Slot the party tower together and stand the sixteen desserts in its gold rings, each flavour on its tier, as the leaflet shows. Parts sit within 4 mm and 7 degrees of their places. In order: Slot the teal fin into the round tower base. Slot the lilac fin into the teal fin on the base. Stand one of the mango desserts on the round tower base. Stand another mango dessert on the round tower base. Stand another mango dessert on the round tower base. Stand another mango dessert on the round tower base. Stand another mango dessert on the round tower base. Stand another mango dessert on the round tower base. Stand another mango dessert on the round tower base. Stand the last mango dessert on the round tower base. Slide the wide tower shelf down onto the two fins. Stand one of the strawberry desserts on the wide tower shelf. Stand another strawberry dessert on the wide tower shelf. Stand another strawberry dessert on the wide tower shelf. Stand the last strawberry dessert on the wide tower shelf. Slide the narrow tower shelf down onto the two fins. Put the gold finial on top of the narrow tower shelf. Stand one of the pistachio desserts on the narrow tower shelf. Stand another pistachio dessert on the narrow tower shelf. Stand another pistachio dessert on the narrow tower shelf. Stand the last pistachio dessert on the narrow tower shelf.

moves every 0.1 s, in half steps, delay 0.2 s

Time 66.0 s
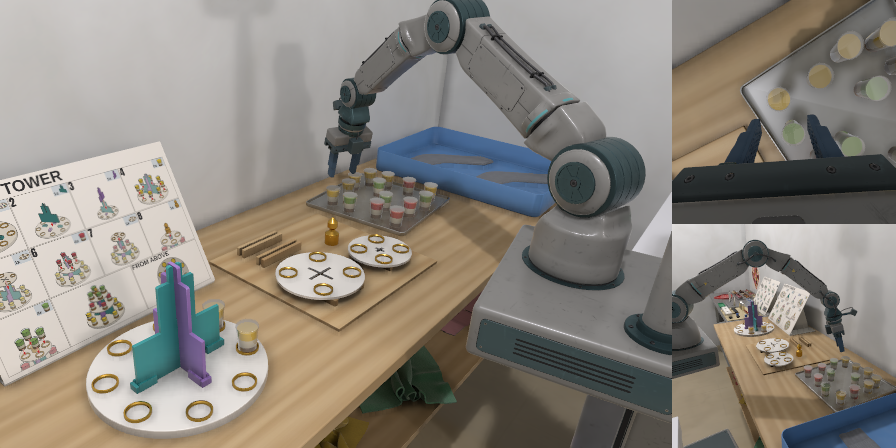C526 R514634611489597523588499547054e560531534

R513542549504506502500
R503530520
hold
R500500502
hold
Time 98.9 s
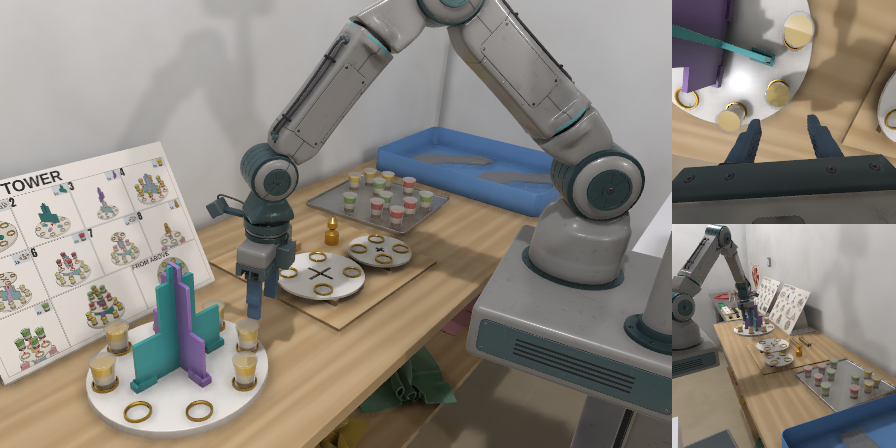C526 R480634451495600503531499595054e539511467

R528502620504510506500
R528502618504510506500
R526502618504510506500
R528502618504510506500
R528502620506510506500
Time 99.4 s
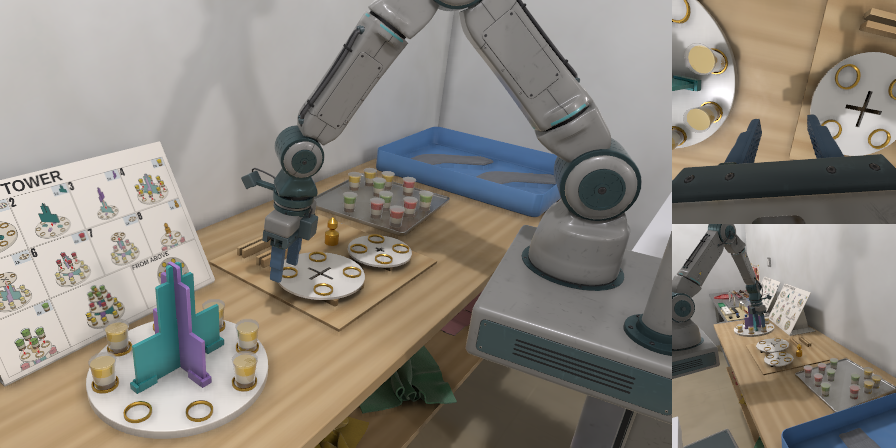C526 R486634481490599507540498592054e545506480

R528502618506510506500
R526502618504510506500
R526502618504510506500
R528502620504510506500
R528502618505510508500
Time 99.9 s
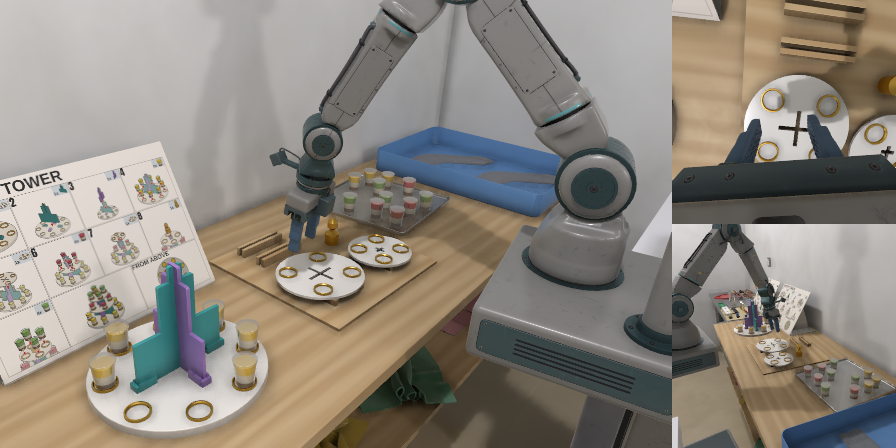C526 R493635510486598512547496588054e551506492

R528504618505510508500
R528504618504510506500
R528502618504510506500
R528502618504510506500
R528502618505510508500
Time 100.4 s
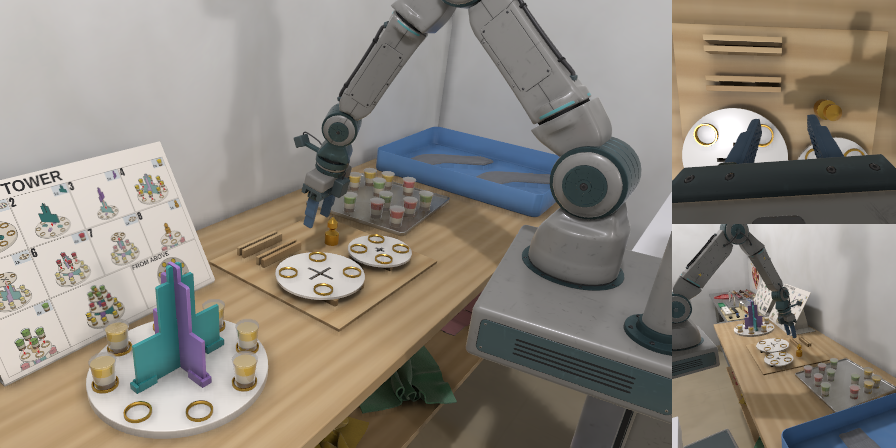C526 R499635540482597517555496583054e557508507

R528502618505510508500e537526566
R528502616504510506500e539528565
R528502618504510506500
R526502618505510508500
R528504618505510508500
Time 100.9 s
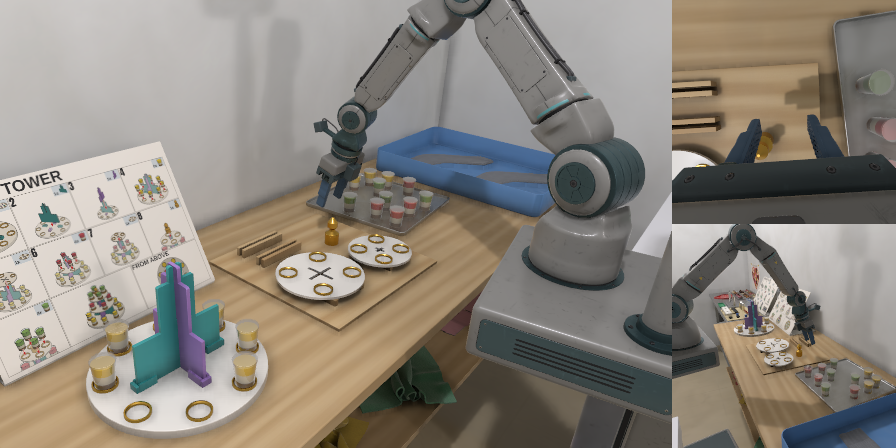C526 R506636569478595521562497578054e565514523

R528502616504510506500
R528502616504510506500
R526502618507510508500
R528502618507510508500
R528502618505510508500
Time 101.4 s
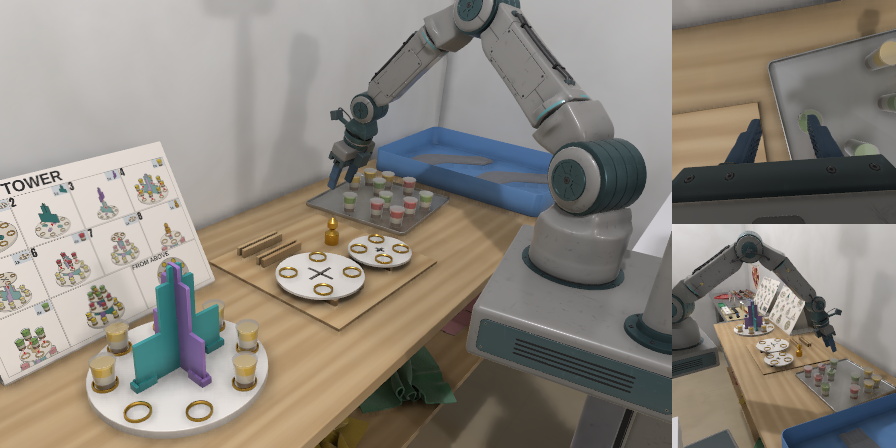C526 R512636599475593526569498572054e574524537

R526502616504510506500
R528504616504510506500
R524506611504510506500
R522518589504508506500
R512526561504506504500
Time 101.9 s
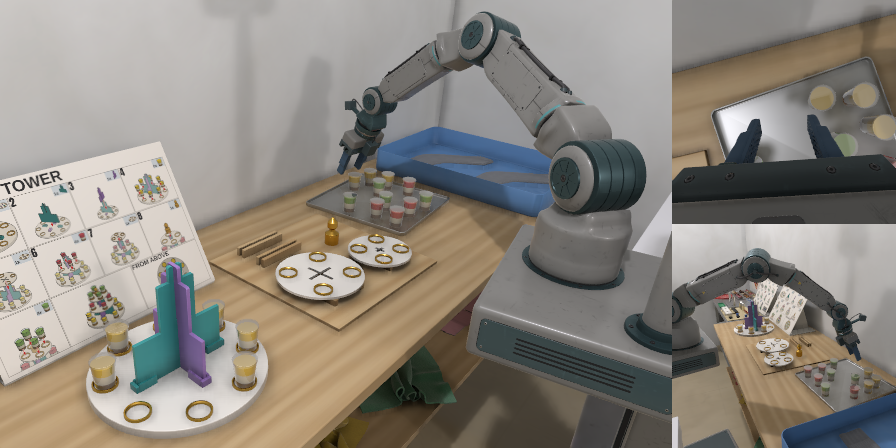C526 R519637629473591532575499566054e580540549

R506520530
R503508510
hold
R500500500
hold
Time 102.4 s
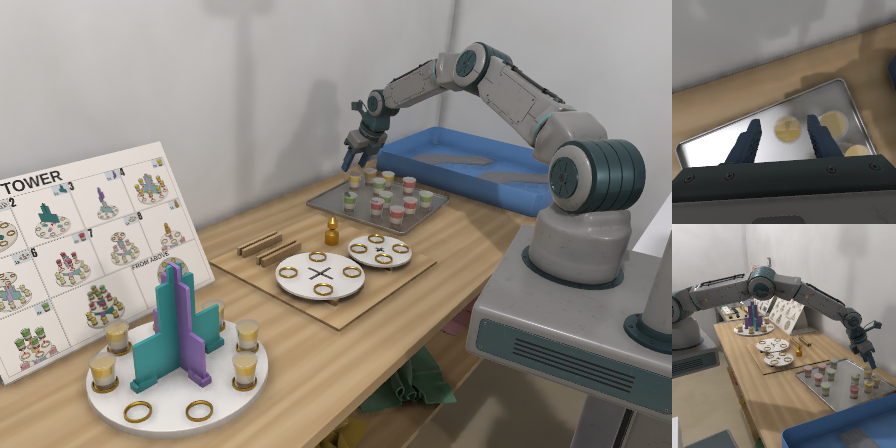C526 R522641643472589535578500563054e581553554

hold
R502502502500516502500
R504506506500528502500
R502520504500522502500
R500532502
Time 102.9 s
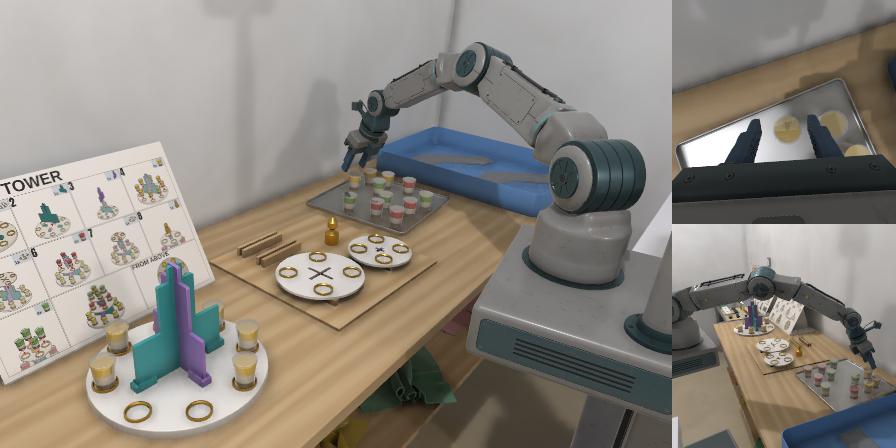C526 R523641643473589536580500560054e580553553

R502540500500502500500
R500534500
R498518498
hold
R500500500
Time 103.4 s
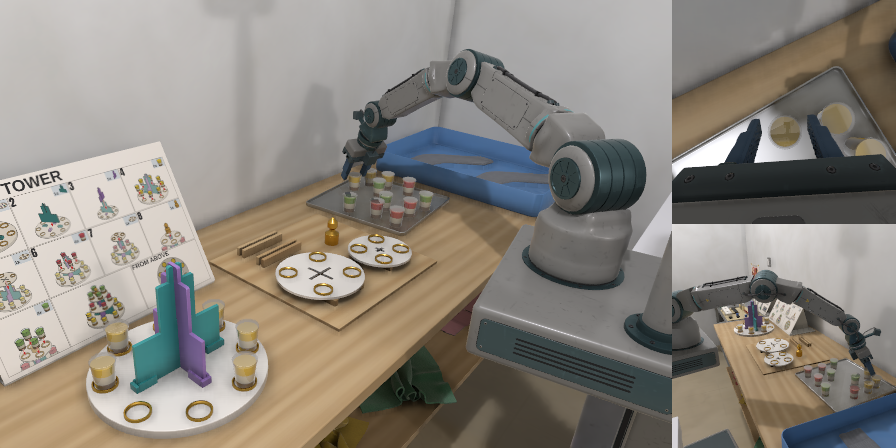C526 R523649644476589539586501551054e577557553

R500500500500500500482
hold
R500500500
hold
hold
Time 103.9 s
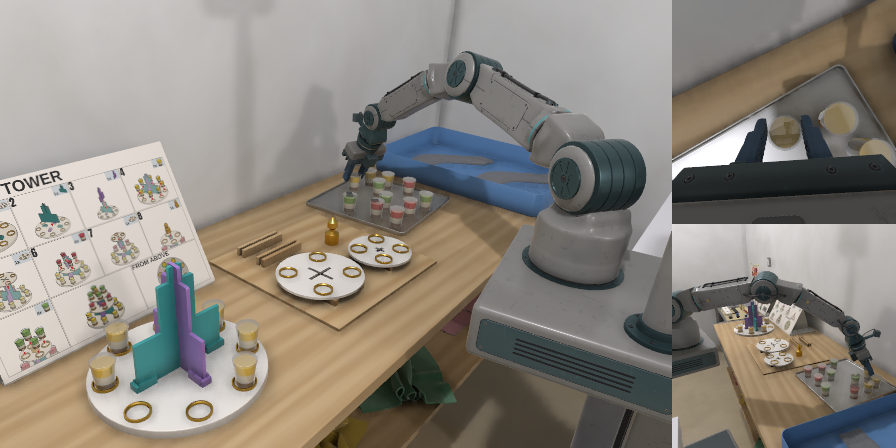C526 R523649643476589539586501551038e577558553

hold
R498470494500494500495
R491444485500488500500
R475438452500480500495
R456462415500474500504e511426481
R444482394500472500500
R442490390500472500500
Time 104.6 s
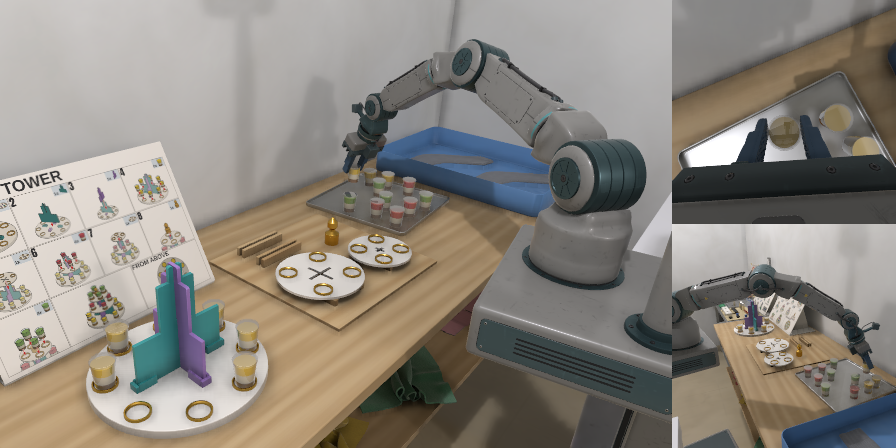C526 R521641640473589537582501558037e579550552

R442496388498472500500
R440498388498470500500
R442498390500470500500
R444496390500472500500
R442496388498472500500
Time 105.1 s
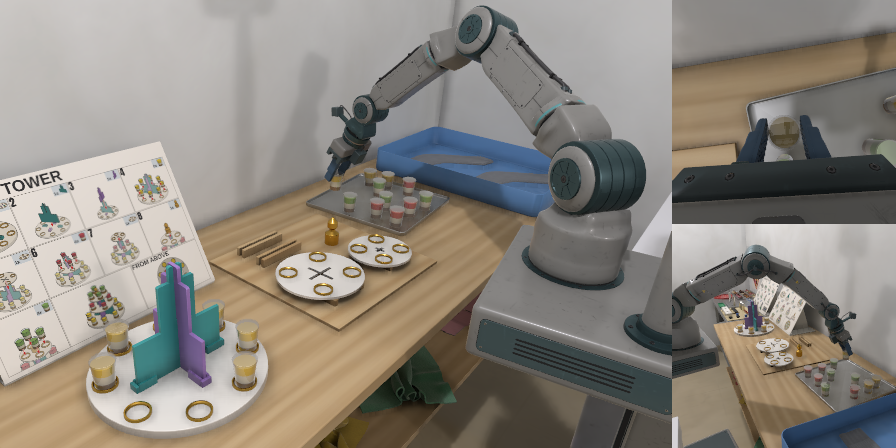C526 R507639612465589530565500576037e577535545

R442496388498472498500
R442496388500472500500
R442496388500472500500
R444496388500472500500
R444496388498472500500
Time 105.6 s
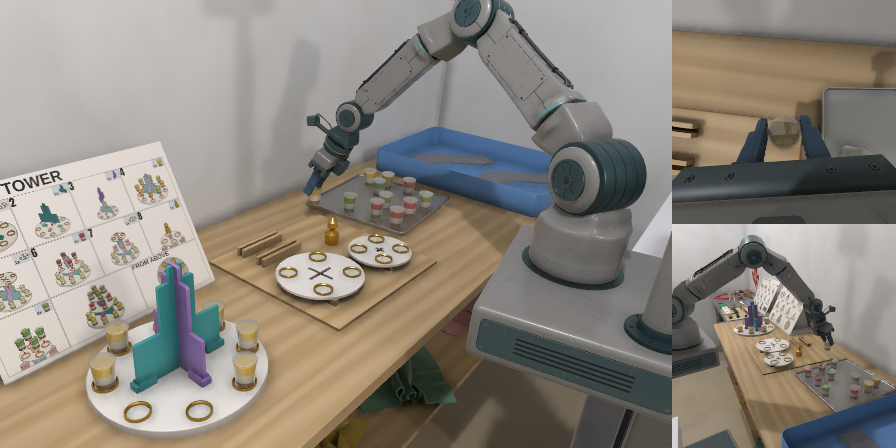C526 R493638584459589520545500589037e571526537

R442496388500472500500
R442498388500472500500
R444498388500472500500
R446498387498472500500
R444494388500472500500
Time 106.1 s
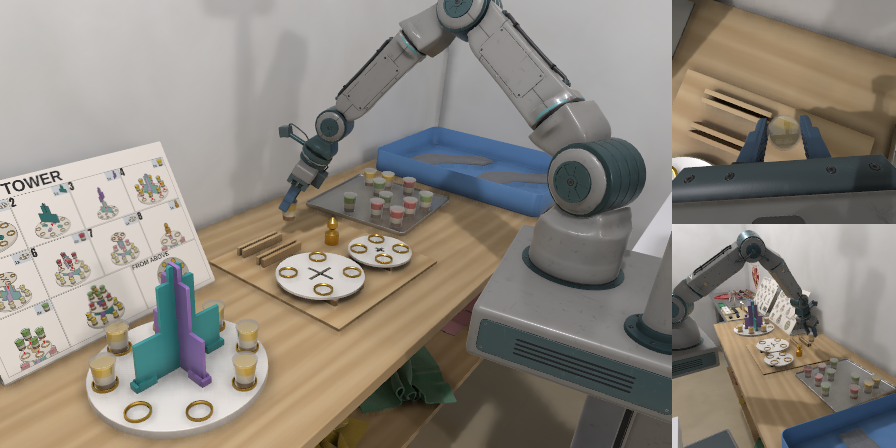C526 R479637556455589510522500598037e563522529

R444496388500472500500
R444496388500472500500e464508474
R444498388500472500500
R444496390500472500500
R444496386500472500500
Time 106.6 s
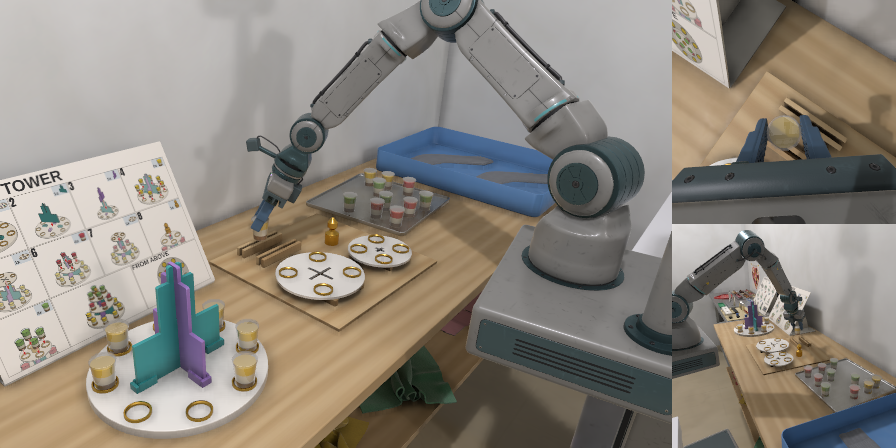C526 R465636527454589499498500600037e554522522

R446498387500472500500
R446498387500472500500
R444496390500472500500
R444496388498472500500
R446496387498472500500
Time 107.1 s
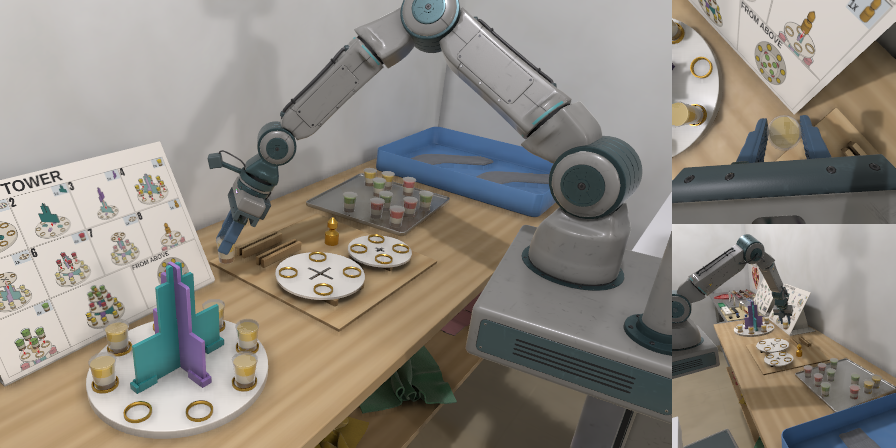C526 R452636499456589488474500596037e543526514

R446498387500472500500
R446504387500472500500
R451514395500472500500
R465532422500474502500
R479542453500476502500
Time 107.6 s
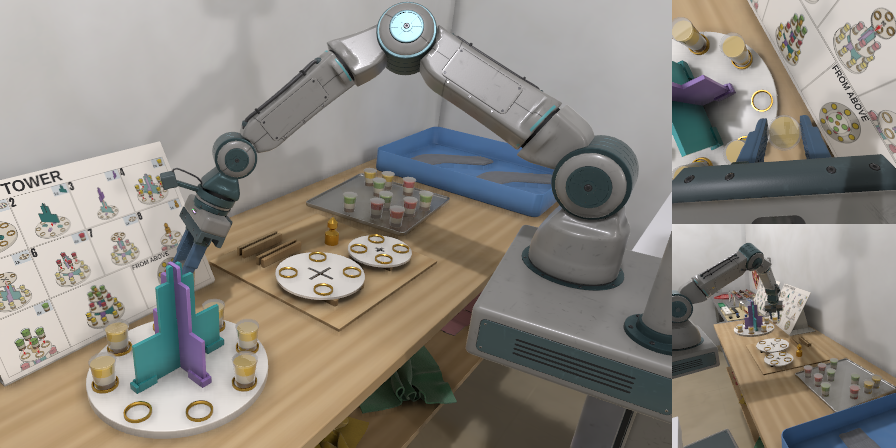C526 R438635471461589478451500587037e532535505

R491532481
R498512494500494500500
hold
hold
hold
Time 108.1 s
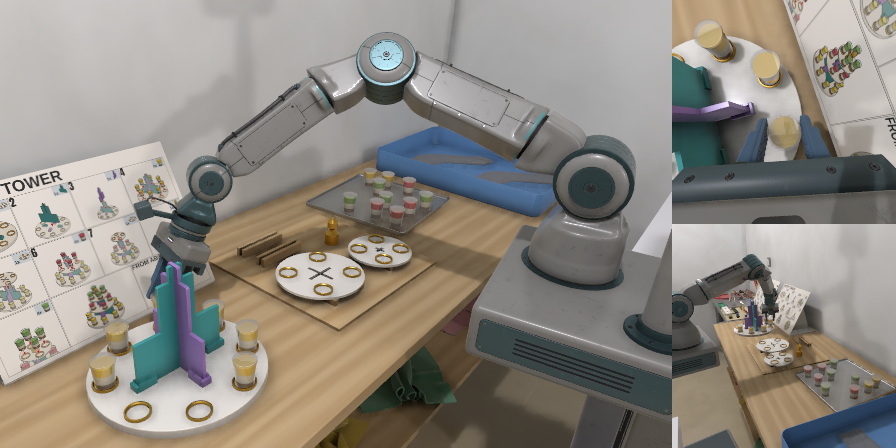C526 R433642460464589472438500578037e526546501

R500510498
R500518496
R500524498
R498522500
R500514502
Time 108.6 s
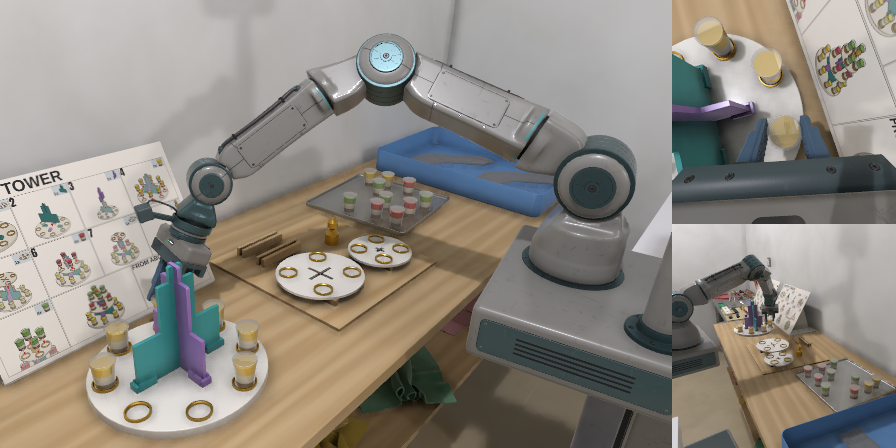C526 R433644459465589472438500578037e525547501

R500506500
hold
hold
R500502500500500500511
hold
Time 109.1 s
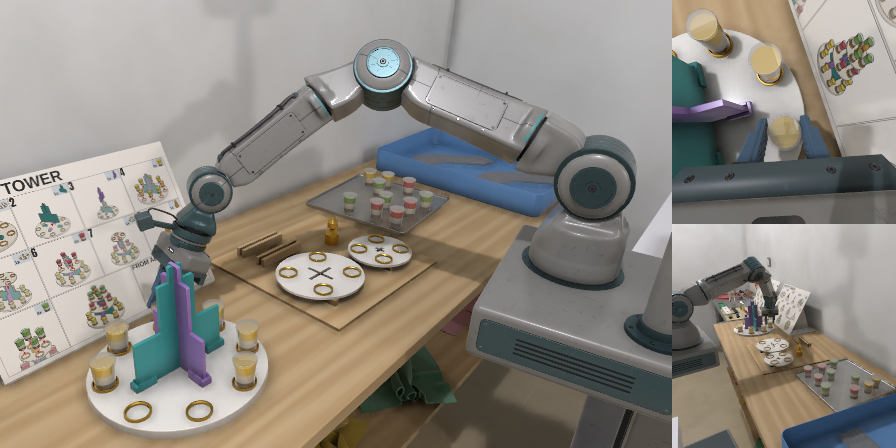C526 R433646459464589472438500578037e524549501

hold
hold
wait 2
R500468502500502500500e509484507
R505438510500506500500
R521430541500516500500
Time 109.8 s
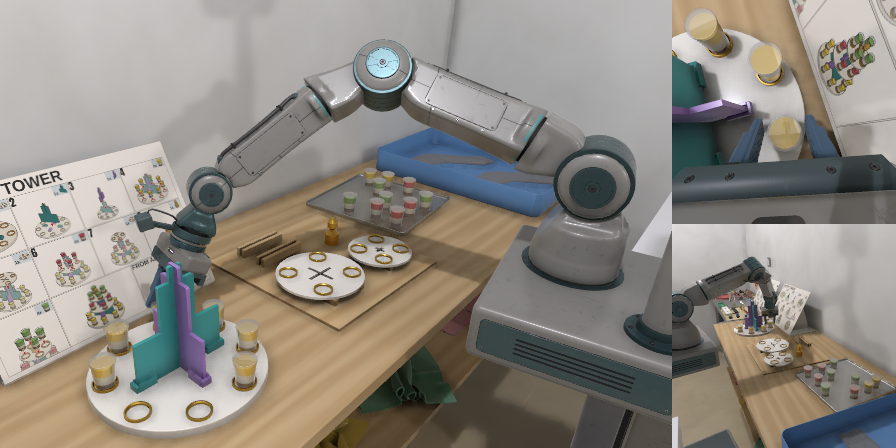C526 R433647459464589472438500578048e524549500

R545450573500526500500
R557474600500530500500
R564490608500528500506
R566502608500526498500
R566502608500526498500
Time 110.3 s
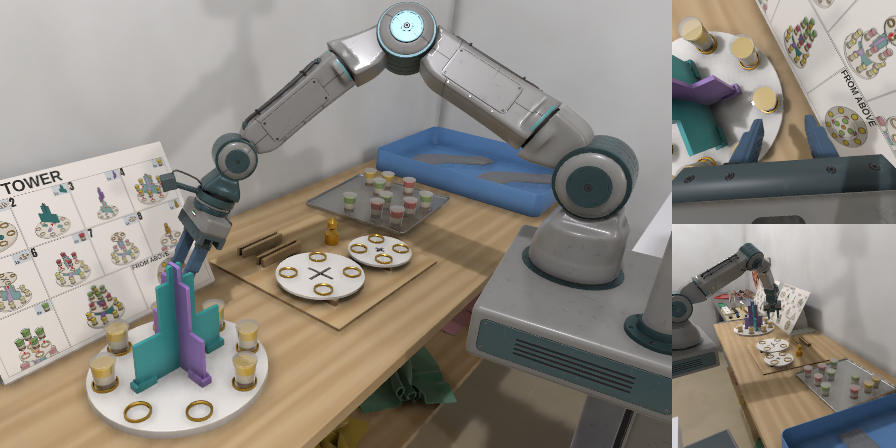C526 R441634474460589479452499588051e533534505

R566502610500526500500
R566502610500528500500
R566502610500528500500
R566500610500528500500
R568500610500526500500
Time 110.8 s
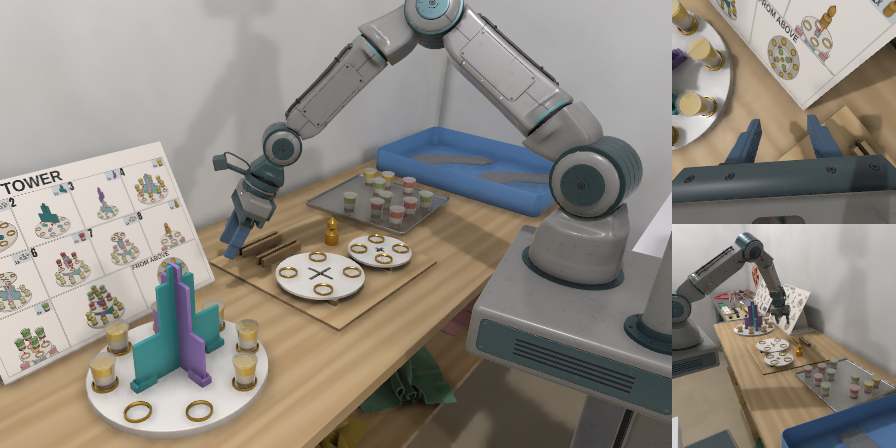C526 R457635501456589489474500597054e546524514

R568502610500526500500
R568502608500526500500
R566502608500526500500
R568502608500526498500
R568502610500528498500
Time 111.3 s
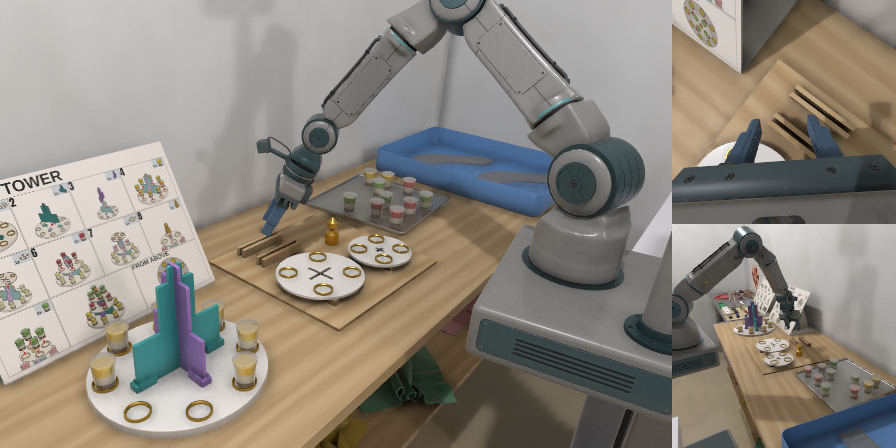C526 R474635529454589499497500600054e558519522

R568502610500528500500
R568502610500528500500
R568502610500526500500
R566500608500526500500
R568502608500528500500
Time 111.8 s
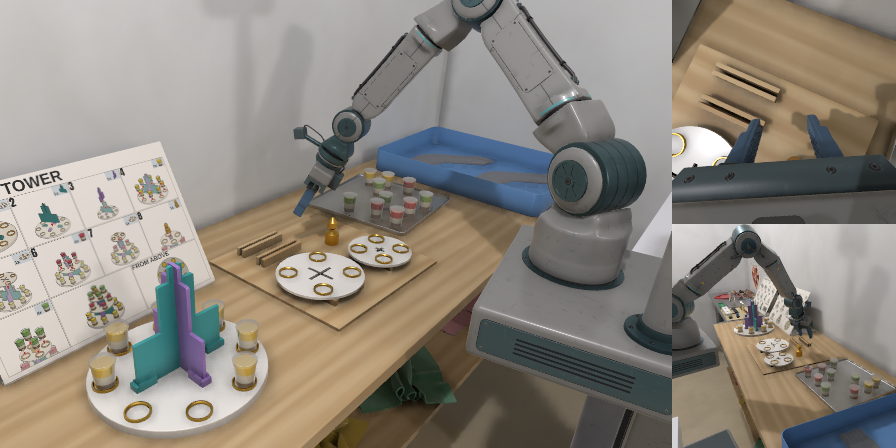C526 R490636556456589509521500598054e570518530

R568502608500528500500
R568502608500526500500
R568500608502526500500e544520529
R570502607502528500500e540522529
R568502608500528500500e536524528
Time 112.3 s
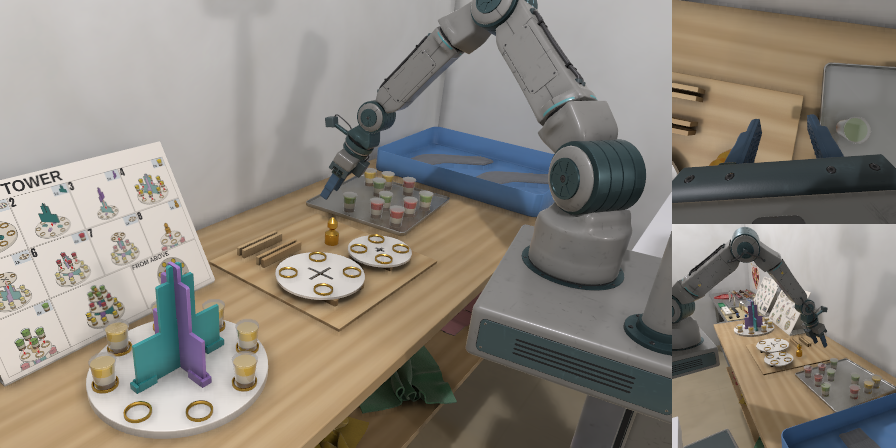C526 R507636583459589519542501591054e582521538

R568502608500528500500e532526526
R568502608500526500500e528530524
R570502607502526500500e526532524
R570500607502526500500e524534524
R570502607500528500500e520542527
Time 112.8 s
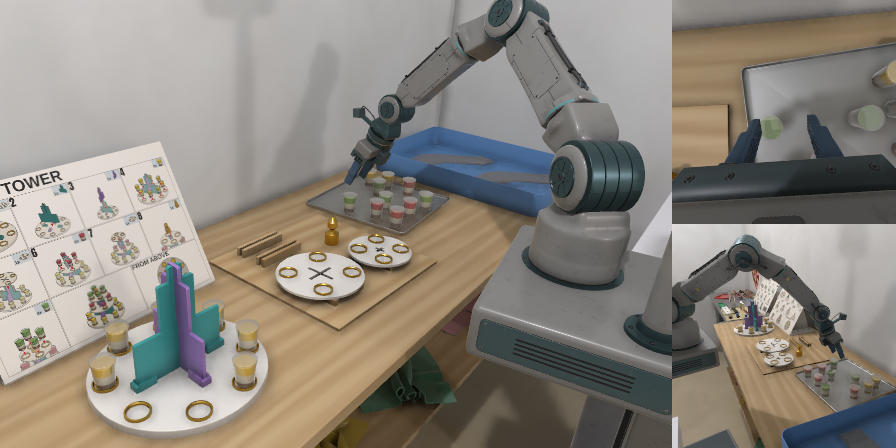C526 R524637611464589528562501578054e591528545

R570500607500528500500e518546527
R568502606500526500500
R565506602502524498500
R554518582502524498500
R536524558502522500500
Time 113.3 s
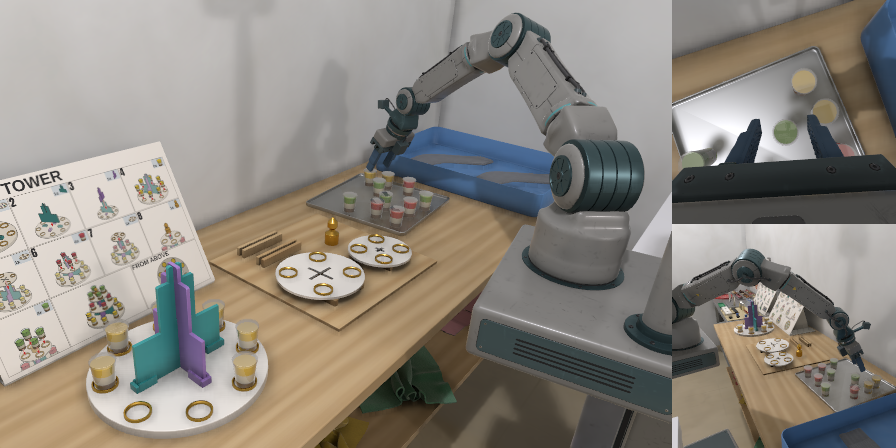C526 R541637638472589535579501562054e596539552

R516518529
R507508510
hold
R500500498500502500500
hold
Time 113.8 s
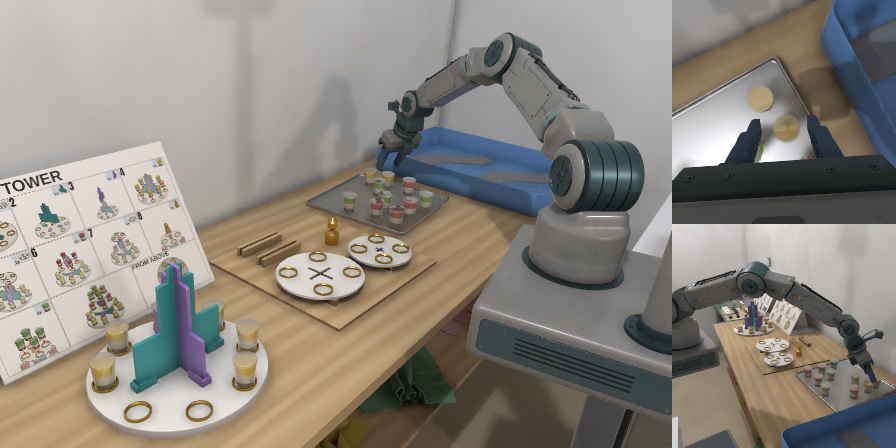C526 R547641648476589539585500552054e595548555

hold
hold
R500518502
R502536506502498498500
R502546504
R500536502
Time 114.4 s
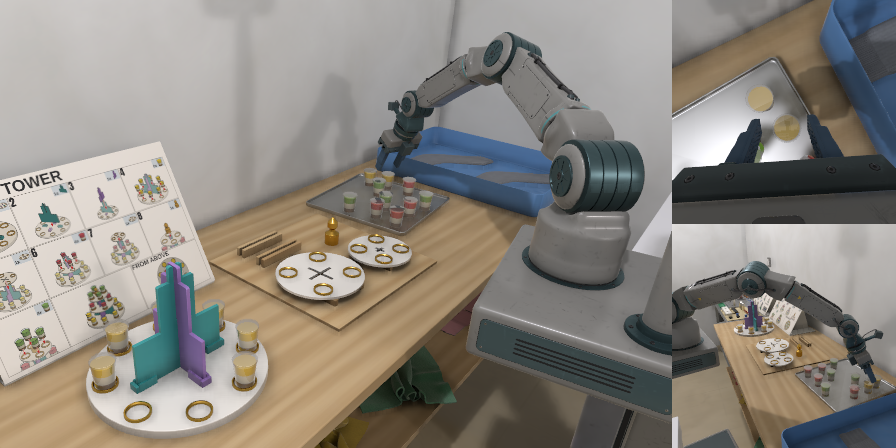C526 R547642648476589539586500551054e595549555

R498522498
R498508500
hold
R500500500500500500482
hold
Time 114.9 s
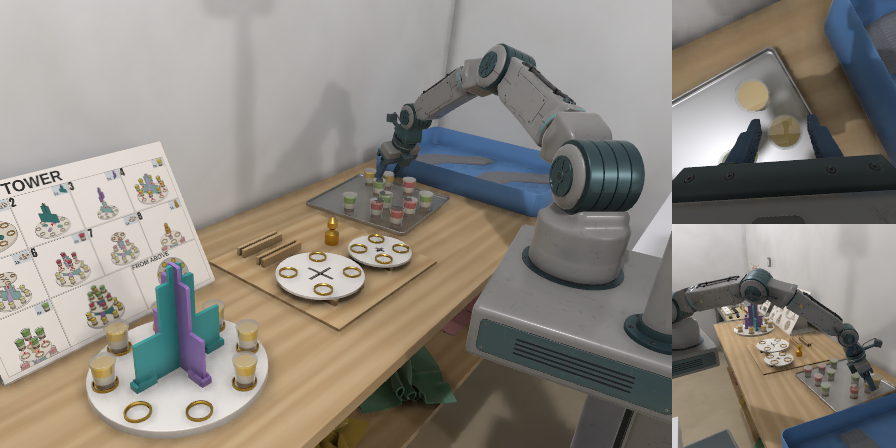C526 R547650649477589539585499552054e594554557

hold
hold
hold
hold
hold
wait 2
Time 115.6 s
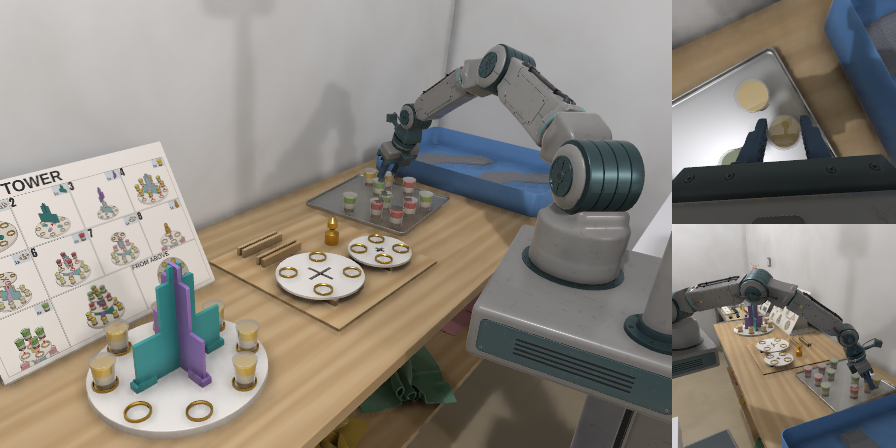C526 R547650649477589539585499552038e594554557

hold
R500468498500500500495
R497434492
R492404474500500502495
R484404449500496500504
R472420422500492500500
R465444400498490500500
R460470387498488500500
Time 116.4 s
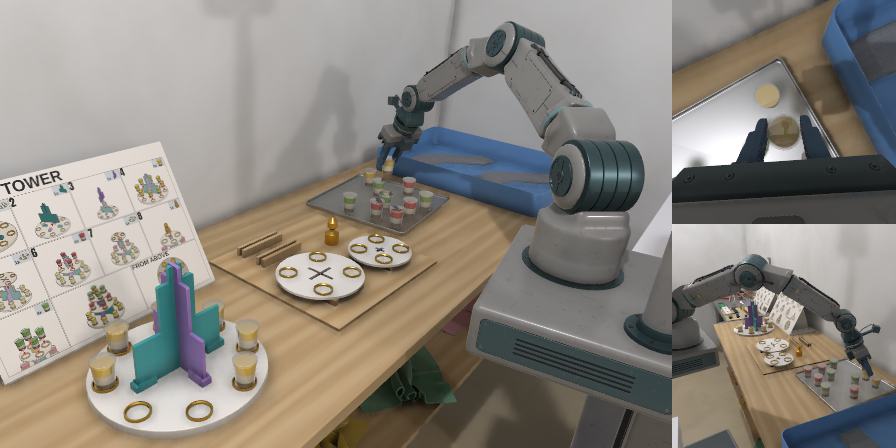C526 R546634644476589539585499553037e595540552

R460484383498488500500
R460496381498488500500
R460500383500490500500
R460502383500490500500
R458502381498488500500
